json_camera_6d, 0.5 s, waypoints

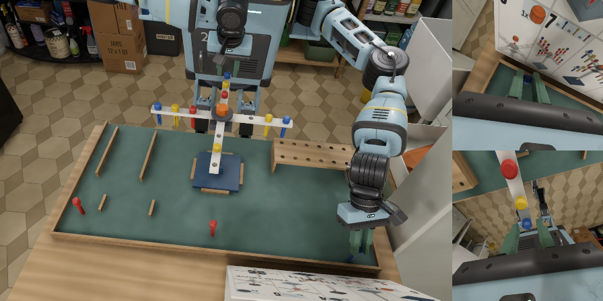R 4 -227 883, -5 44 90, -99 -11 0, 33. L 323 239 746, 4 94 33, -98 10 -17, 17. Base. Camera 1630, 7 -66 -75
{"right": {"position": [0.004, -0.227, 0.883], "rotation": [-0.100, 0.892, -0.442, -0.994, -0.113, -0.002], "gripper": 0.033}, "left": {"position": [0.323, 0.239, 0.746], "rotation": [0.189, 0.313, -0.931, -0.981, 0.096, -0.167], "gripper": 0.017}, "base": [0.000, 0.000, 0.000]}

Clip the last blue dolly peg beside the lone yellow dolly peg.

{"right": {"position": [-0.053, -0.222, 0.802], "rotation": [0.265, 0.877, -0.400, -0.953, 0.174, -0.248], "gripper": 0.042}, "left": {"position": [0.283, 0.160, 0.679], "rotation": [0.190, 0.312, -0.931, -0.981, 0.096, -0.168], "gripper": 0.009}, "base": [0.000, 0.000, 0.000]}
